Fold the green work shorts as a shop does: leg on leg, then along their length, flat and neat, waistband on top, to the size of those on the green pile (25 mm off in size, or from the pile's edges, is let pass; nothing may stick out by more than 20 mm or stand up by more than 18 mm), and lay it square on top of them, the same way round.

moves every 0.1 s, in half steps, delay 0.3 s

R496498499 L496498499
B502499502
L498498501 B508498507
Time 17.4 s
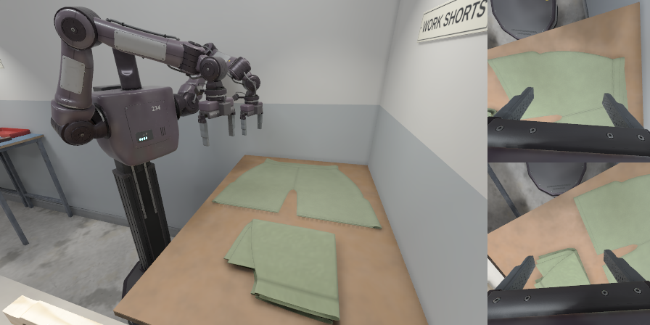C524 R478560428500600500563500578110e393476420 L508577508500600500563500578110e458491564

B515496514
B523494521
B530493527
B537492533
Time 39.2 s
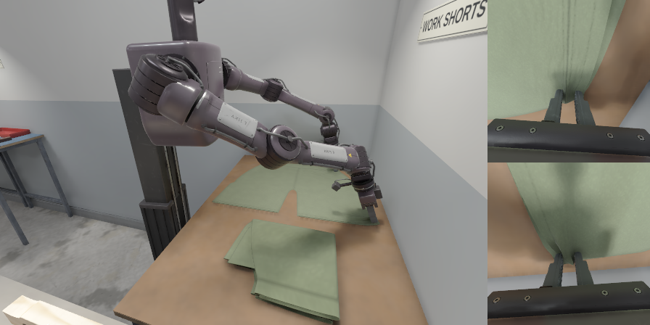C524 R610634411535593488532500595018e517550380 L614634511525597492532500595019e531532526

R499500503500500500500 L492504490500500500495
R497500503 L493504492498500501495
hold
hold
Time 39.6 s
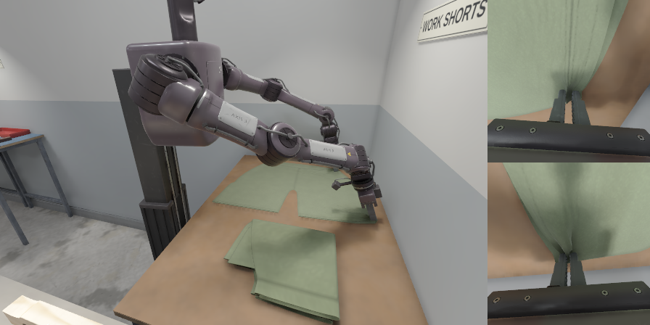C524 R611634413535593488533500595005e518549383 L614634510525596492532499595009e530532526

hold
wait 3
R493486498499500498500 L495502497500500500500
R489472499499500496500 L495498497499500498500e502494499
R485462501501500496500 L493492498499500496500
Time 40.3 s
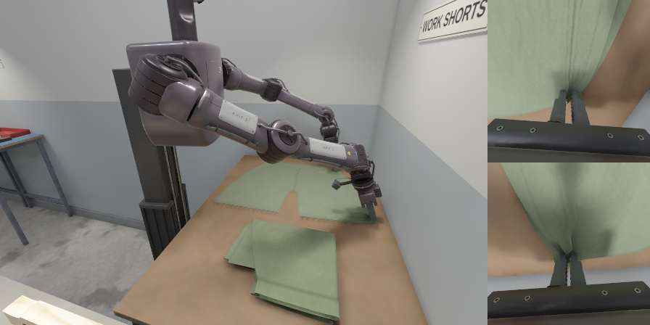C524 R611634414535593488532500595005e518548384 L614634509525596491532500595008e530532527

R484456501500500494500 L493488498498500494500
R482454502498500494500 L493488498497500492500
R480452504498500494500 L493486498497500492500
R479452505498500494500 L496484499497500492500
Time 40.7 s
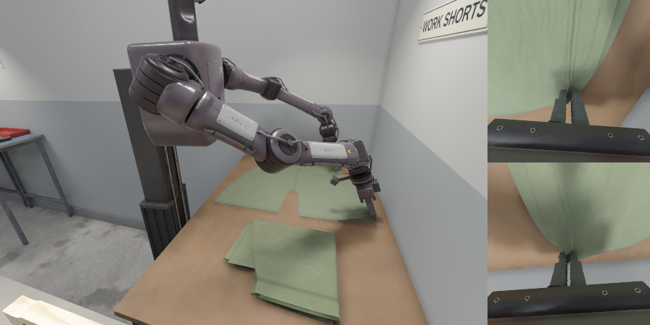C524 R610628414538592487532500595004e517552378 L613633509527596491532500595007e529531529

R478450503497500492500 L496482499497500492500
R474452504497500492500 L494482500497500491500
R472452505497502492500 L492482501497500491500
R471456508497502492495 L492482501497500491500
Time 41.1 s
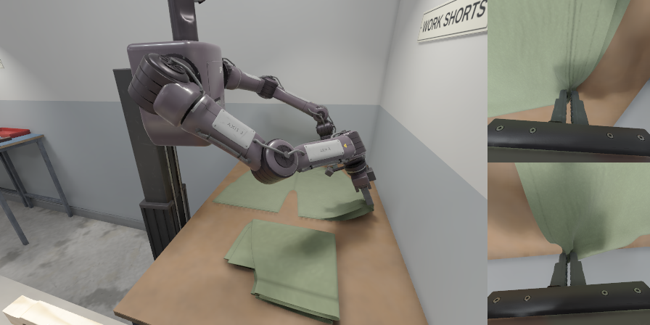C524 R606617416543589486532500595004e514556371 L613630510532594489532500595006e526529533

R471458508497500492500 L494480500497500491500
R467460509497500492500 L494482500497500491500
R465462510497500492500 L494482500497500491500
R465466508496500493500 L492482501497500491500
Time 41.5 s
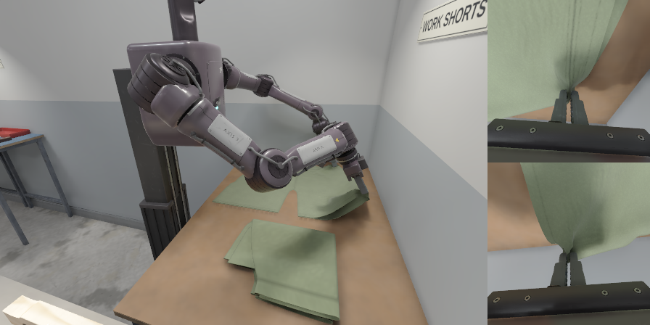C524 R600607417548586484533500595004e510560368 L612626510539591487532500595006e521528538

R463468508496500495500 L492482501497500491500
R463470510498500494500 L492484501497500491500
R463474510498500494500 L492484501497500492500
R465478510498500494500 L492486501497500492500
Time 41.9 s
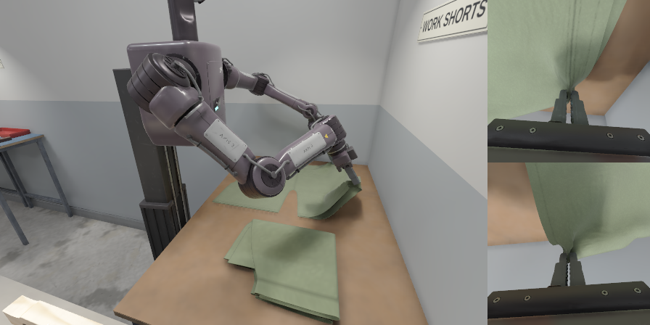C524 R593599420553583482532500595003e506564367 L611623510545588485532500595006e516526543

R467480509498500494500 L491488499497500492500
R470486506498500494500 L492490501500500494500
R475488506 L494490500501500496500
R484492503 L496492499499500498500
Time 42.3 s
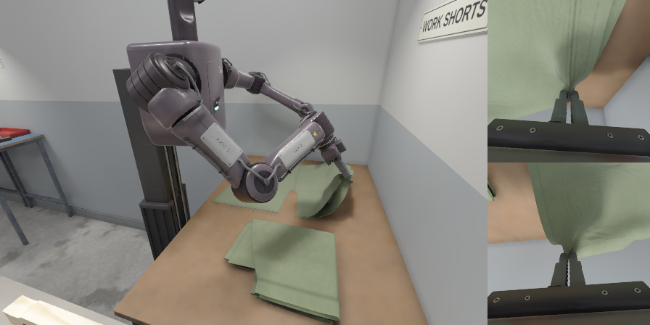C524 R585594422556580481532500595003e502568368 L609620511551584482532500595006e512525546

R494496500 L497496499
hold
R497498499499500498500
R497498499
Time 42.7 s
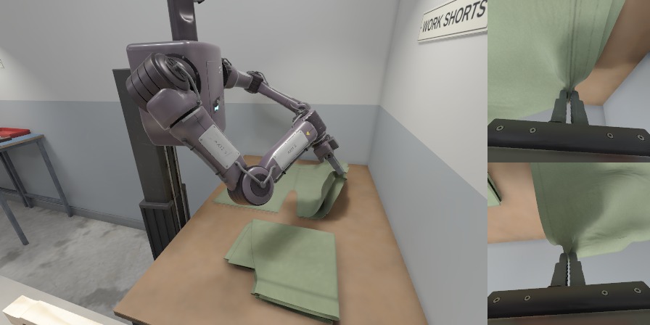C524 R581592424558579480532500595003e500570368 L608619511553583482532500595006e510524548

hold
R497498497
hold
hold
